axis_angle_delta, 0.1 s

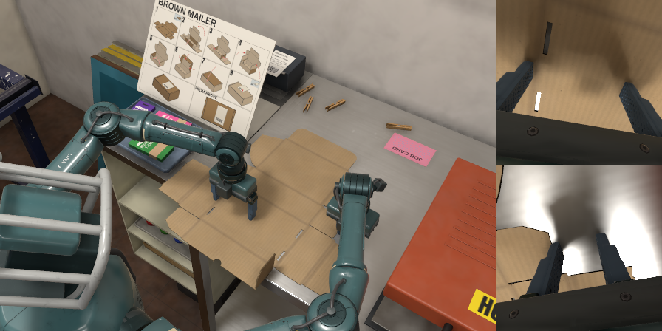R 592 -288 14, 14 -1 -99, 5 -100 2, 39. L 478 -13 15, 0 0 -100, 9 -100 0, 100. Base. Camera -92 -545 1041, 51 43 -75, 64 -76 0

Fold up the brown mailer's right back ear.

right position: 0.2 0.5 0.4; rotation: 0.56 0.69 0.45 0.3; gripper: 4.0
left position: 0.2 0.2 -1.6; rotation: 0.13 0.88 0.46 0.3; gripper: 10.0
base: 0.0 0.0 0.0
